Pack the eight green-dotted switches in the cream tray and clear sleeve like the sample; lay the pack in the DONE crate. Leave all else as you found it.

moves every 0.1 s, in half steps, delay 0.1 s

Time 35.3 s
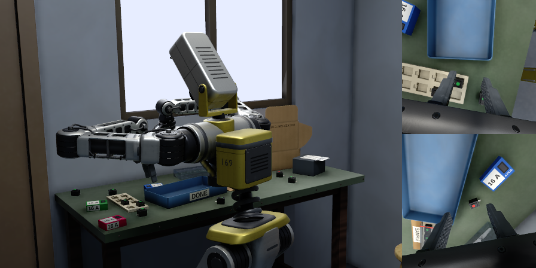C509 R470601735508598521408499539060e528550755 L456611681517596522547512413044e401562608

R586474593517550508500e598480510 L620514546492544503500
R586474593517550508500e598480502 L624516533492540503500
R586474593519550509500 L626520524493538502500
R586476593518550510500 L626524516493536502500
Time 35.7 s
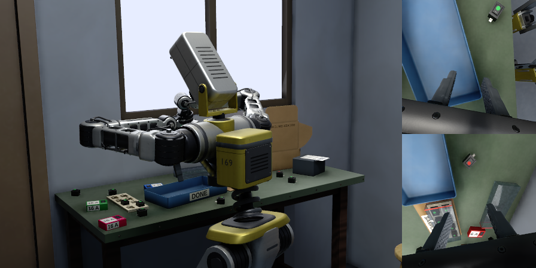C509 R489596755511595529429487569060e550547757 L481614690519598510518506402044e410560640

R586478593519550512500 L625528507493534499500
R586480593521550513500 L617532498494530497500
R584480592521548513500 L603536493496526499500
R584480592521548516500 L577538491497518497500
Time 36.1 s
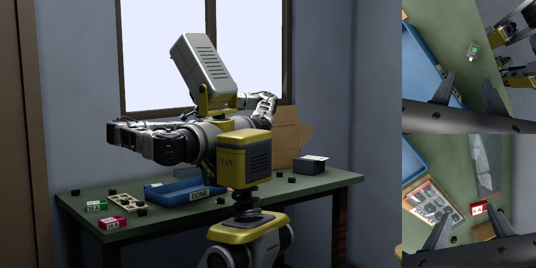C509 R508591775515592537461471587060e569551756 L507621691520598500494501400044e428563662

R586480593521548516500 L548536495499510499500
R585480594522546517500 L522528496
R585482594522546517500 L507514498501502499500
R586482593522546520500
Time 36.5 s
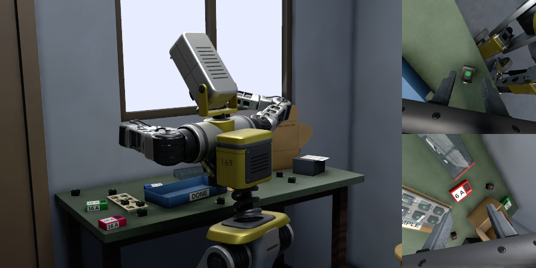C509 R527587795518587545498455589060e583556752 L517627690520598497487500401044e437567669

R586484593524544521500
R587484594524544521500 L500498500
R586486596523544523500
R583488596524542524500
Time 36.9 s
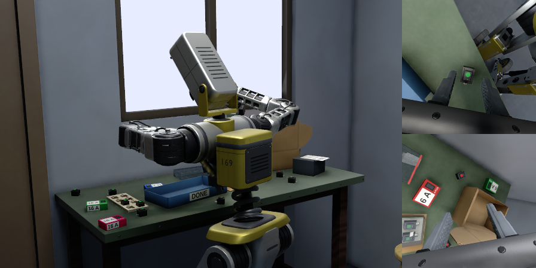C509 R546583815521583552535444575060e590561749 L517627690521598498486501401044e437567669

R585488594525542525500
R585490594525542525500
R583492596525540525500
R577494591525538525500e485488508
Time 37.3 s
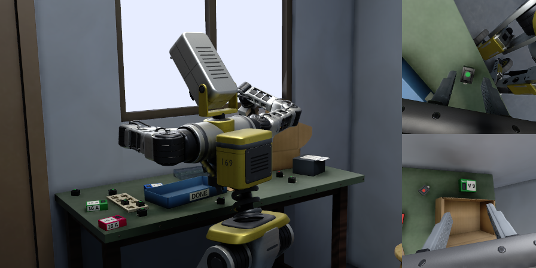C509 R565581836524577559566442549060e592562748 L517627690521598498486501401044e437567669

R570498581524534524500
R553502564521526519500
R535512545513516512500
R516510527509508508500
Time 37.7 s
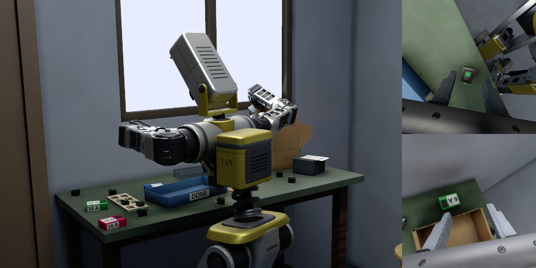C509 R580582852527572564583449522060e588560750 L517627690521598498486501401044e437567669

hold
hold
R499498501
hold
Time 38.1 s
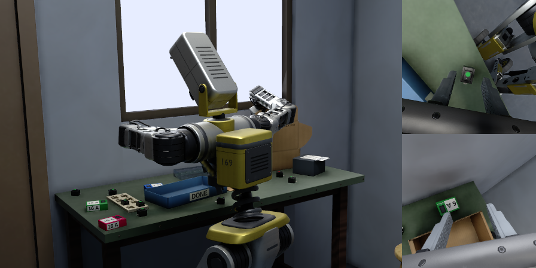C509 R581583853527571565584450520060e587560750 L517627690521598498486500401044e437567669

hold
hold
hold
L499502501
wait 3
